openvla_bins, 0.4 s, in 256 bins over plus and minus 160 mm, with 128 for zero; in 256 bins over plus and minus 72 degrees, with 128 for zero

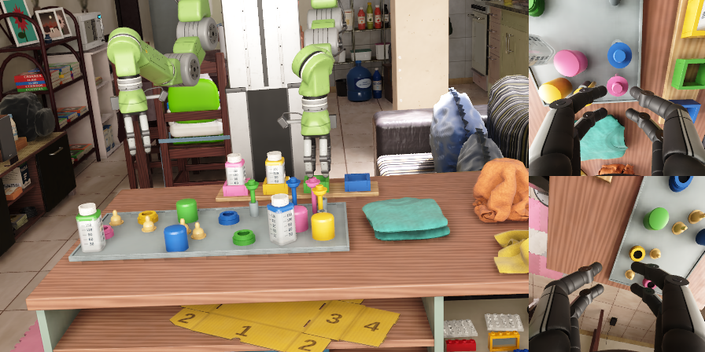R -319 -75 1684, 9 95 30, 25 27 -93, 40, tips 19 -28 146, 18 28 146, -18 28 146, -18 -29 146. L 131 -15 1594, 8 95 30, 18 -31 93, 31, tips 18 26 146, 18 -22 145, -18 -22 145, -18 22 145. Base. Camera 594, -8 -95 -30

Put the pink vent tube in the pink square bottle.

126 128 128 128 129 128 81 128 128 128 128 128 128 128 128 128 128 128 128 128 128 128 128 128 128 82 128 128 128 128 128 128 128 128 128 128 128 128 128 128 128
